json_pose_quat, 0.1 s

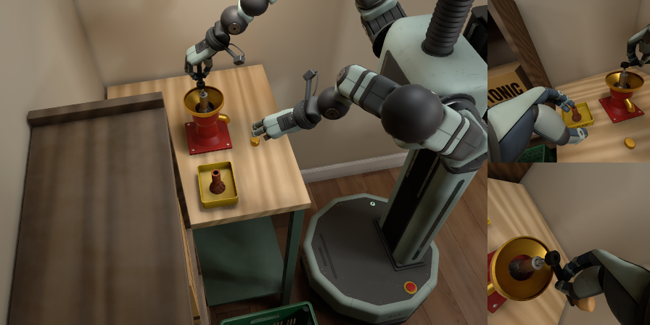R 569 -255 1008, 2 -19 -98, 100 1 2, 9, tips 14 28 104, 19 50 105, 6 49 105, -8 36 47. L 433 -9 1024, 14 -55 -82, -97 -23 -1, 42, tips 13 -12 104, 20 -66 105, 5 -66 105, -9 -34 55. Base. Camera 623 716 1833, -11 -61 -78, -98 20 -2
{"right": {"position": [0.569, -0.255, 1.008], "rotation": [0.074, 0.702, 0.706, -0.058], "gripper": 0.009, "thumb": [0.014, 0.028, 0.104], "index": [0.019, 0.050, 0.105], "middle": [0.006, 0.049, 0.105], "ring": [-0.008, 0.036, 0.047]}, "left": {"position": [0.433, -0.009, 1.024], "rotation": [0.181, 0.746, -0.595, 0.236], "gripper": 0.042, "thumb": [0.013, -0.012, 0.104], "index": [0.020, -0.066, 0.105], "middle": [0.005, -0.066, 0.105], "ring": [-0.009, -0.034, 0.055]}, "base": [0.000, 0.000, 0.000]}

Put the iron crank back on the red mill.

{"right": {"position": [0.569, -0.255, 0.999], "gripper": 0.000, "thumb": [0.016, 0.050, 0.096], "index": [0.018, 0.038, 0.101], "middle": [0.005, 0.040, 0.101]}}
